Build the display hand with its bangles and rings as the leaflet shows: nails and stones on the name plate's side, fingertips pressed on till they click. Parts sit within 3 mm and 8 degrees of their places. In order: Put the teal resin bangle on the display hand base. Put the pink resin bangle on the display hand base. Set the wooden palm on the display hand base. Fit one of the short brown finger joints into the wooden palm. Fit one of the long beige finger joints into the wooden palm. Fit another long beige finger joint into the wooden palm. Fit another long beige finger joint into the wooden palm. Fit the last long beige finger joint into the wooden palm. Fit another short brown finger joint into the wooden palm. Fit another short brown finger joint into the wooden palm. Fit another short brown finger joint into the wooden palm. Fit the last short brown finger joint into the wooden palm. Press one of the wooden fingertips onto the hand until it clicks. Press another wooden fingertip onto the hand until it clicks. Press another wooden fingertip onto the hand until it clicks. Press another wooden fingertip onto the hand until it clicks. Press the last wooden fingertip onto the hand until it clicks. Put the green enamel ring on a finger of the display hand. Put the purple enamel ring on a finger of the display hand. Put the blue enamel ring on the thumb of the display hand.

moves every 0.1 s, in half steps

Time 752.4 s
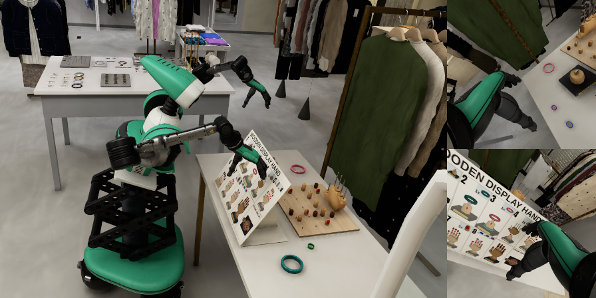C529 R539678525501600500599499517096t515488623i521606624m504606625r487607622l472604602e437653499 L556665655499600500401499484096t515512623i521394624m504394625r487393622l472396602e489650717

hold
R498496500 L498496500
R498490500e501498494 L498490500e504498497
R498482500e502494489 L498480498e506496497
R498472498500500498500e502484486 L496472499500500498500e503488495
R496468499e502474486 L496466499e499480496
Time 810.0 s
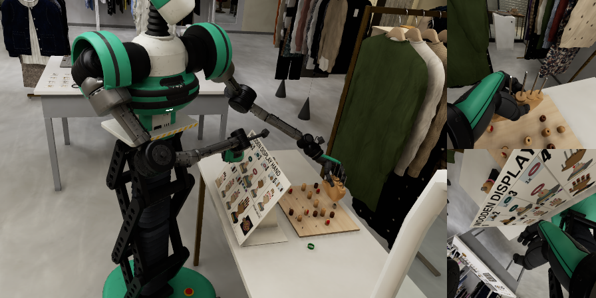C529 R527673568468513594530595497028t515525624i521569625m504568625r488569622l472571609e466637470 L642706566518570431403502477023t515473624i521436625m504436625r487438622l472438610e535637603

L441478547
L420472565
L418466564500500498500
L415468566
L418468565
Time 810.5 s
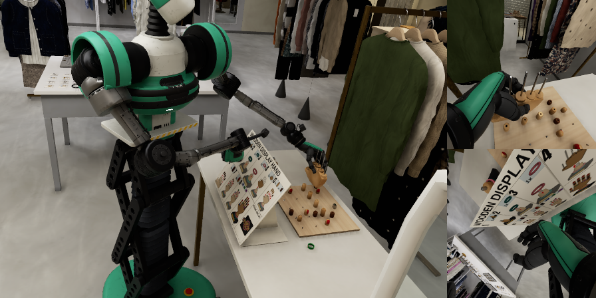C529 R526673568468513594530595497028t515525624i521569625m504568625r488569622l472571609e466637470 L622700581518571432403502476023t515474624i521436625m504436625r487438622l472438610e518631622

L418470565
L418468565498500498500e405486527
L415468566t499478493m500505498
L415468566
L415468566
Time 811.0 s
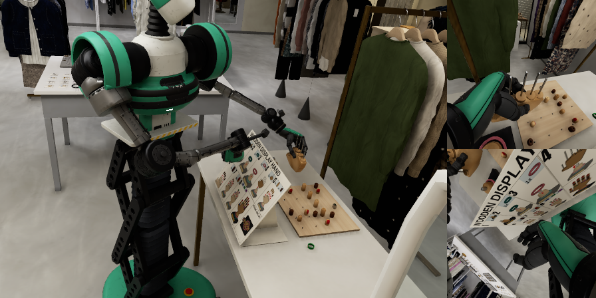C529 R527673568468513594530595497028t515525624i521569625m504568625r488569622l472571609e466637470 L602692598519571432403504476023t515474624i521436625m504436625r487438622l472438610e495627630

L416470564
L418470563498502498500e412504476
L422472559e418518458
L433482550e436518460
L448492539500500500500
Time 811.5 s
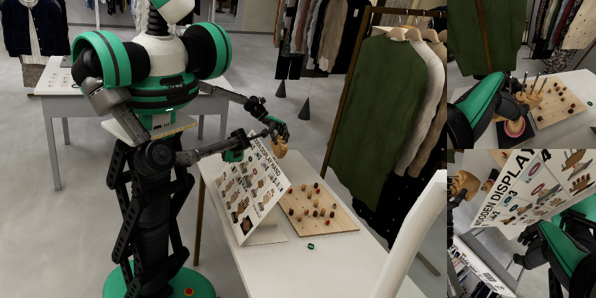C529 R526673568468513594530595497028t515525624i521569625m504568625r488569622l472571609e466637470 L584686613520571432403505477023t515474624i521436625m504436625r487438622l472438610e474627624

L469506525
L487514513
L496514502
hold
hold
hold
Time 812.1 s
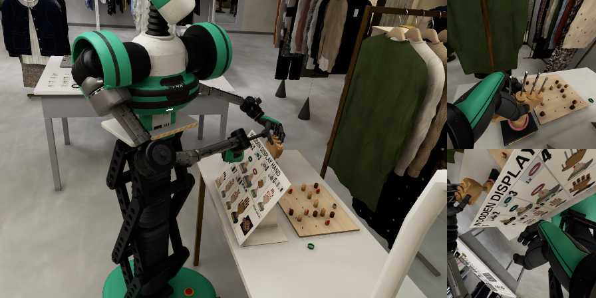C529 R527673568468513594530595497028t515525624i521569625m504568625r488569622l472571609e466637470 L581688615520571432403505477023t515474624i521436625m504436625r487438622l472438610e472629622

hold
L504504498
L508508497500500502500
L506508497
L502506500
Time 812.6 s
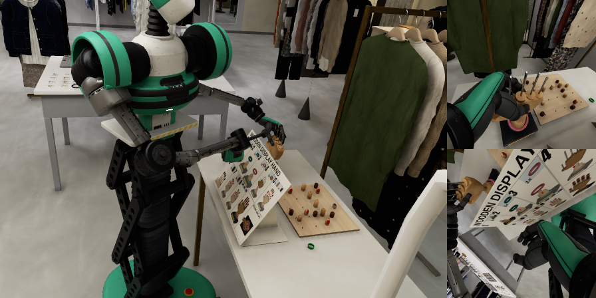C529 R527673568468513594530595497028t515525624i521569625m504568625r488569622l472571609e466637470 L582689615519571432403504477023t515474624i521436625m504436625r487438622l472438610e473629622

L500506500
L498510500
L498512500
L498514500
L498514500t499477492r501504499
